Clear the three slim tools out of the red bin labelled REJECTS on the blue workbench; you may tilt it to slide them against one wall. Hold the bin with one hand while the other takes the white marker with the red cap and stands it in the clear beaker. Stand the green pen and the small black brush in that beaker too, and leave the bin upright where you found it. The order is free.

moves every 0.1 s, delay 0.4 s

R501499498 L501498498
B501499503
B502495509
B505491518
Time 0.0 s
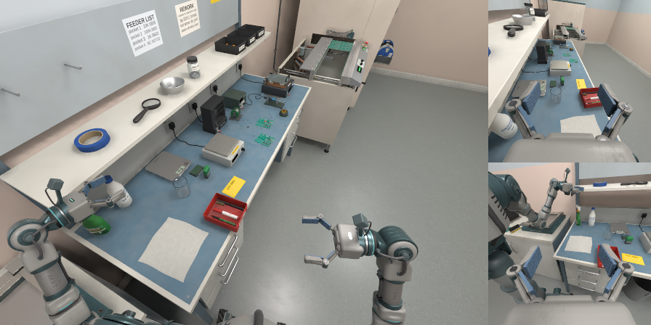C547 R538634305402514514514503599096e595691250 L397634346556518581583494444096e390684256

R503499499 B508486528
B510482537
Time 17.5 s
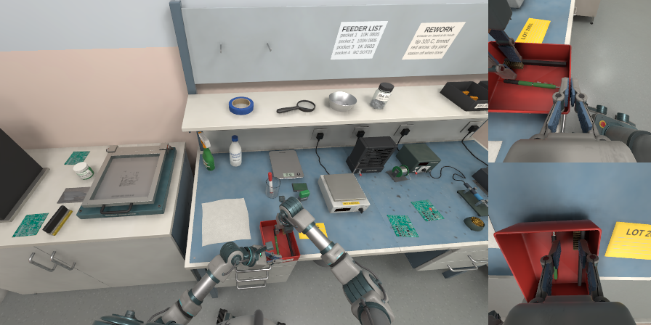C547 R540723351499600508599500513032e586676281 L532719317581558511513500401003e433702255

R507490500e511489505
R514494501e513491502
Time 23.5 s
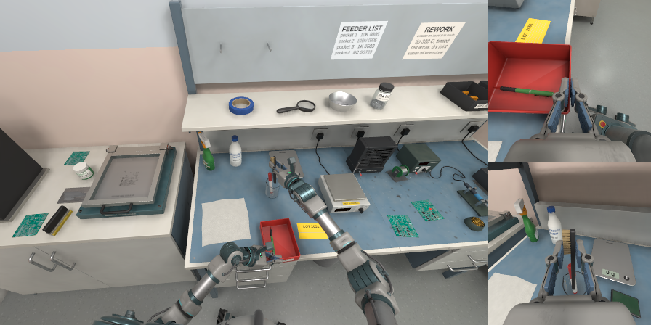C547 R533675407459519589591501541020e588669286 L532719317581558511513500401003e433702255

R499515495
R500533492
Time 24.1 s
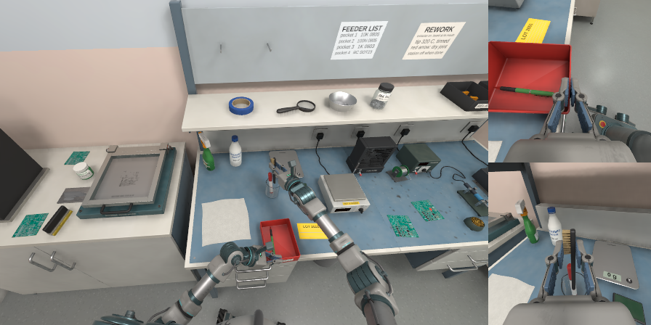C547 R533680407458517589591502542020e588669285 L532719317581558511513500401003e433702255

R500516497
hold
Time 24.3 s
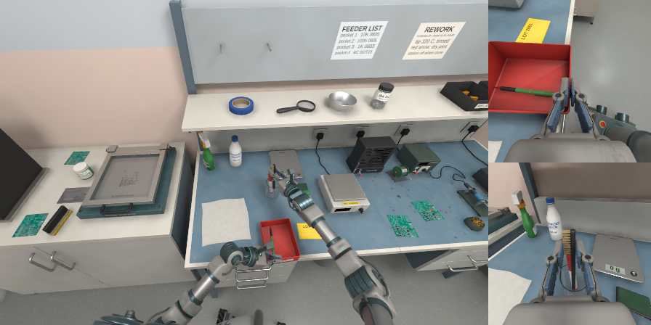C547 R534690405458516589591501542020e587672283 L532719317581558511513500401003e433702255

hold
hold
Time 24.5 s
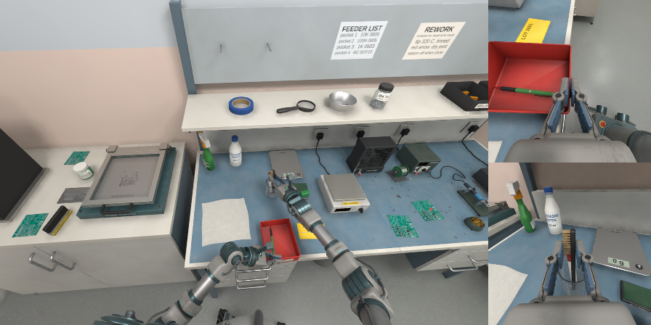C547 R534698405459516590591502542020e585674283 L532719317581558511513500401003e433702255

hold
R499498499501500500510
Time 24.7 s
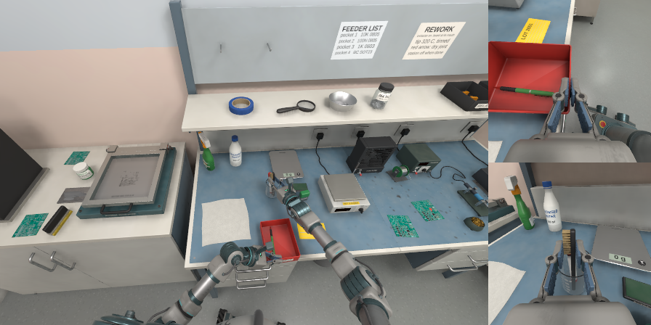C547 R534701405459516590591502542020e584674283 L532719317581558511513500401003e433702255

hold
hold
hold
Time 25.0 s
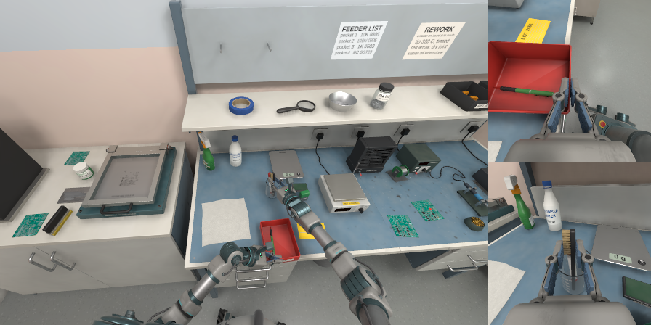C547 R534701405459516590591502542020e584674283 L532719317581558511513500401003e433702255

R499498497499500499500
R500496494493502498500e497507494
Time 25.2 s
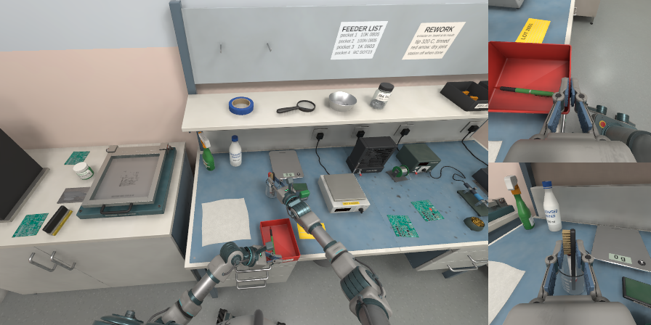C547 R534701405459516590591501542024e584674283 L532719317581558511513500401003e433702255

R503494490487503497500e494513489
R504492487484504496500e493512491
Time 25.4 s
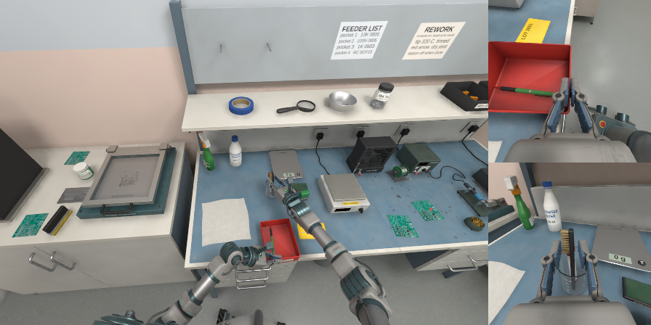C547 R534701405459516590591501542030e584674283 L532719317581558511513500401003e433702255

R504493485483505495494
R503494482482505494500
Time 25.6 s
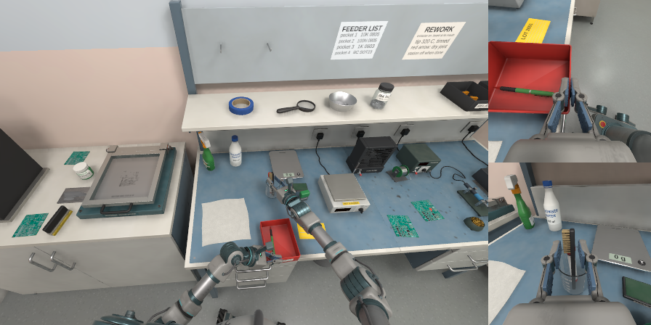C547 R534701404459518590591501541030e584674282 L532719317581558511513500401003e433702255

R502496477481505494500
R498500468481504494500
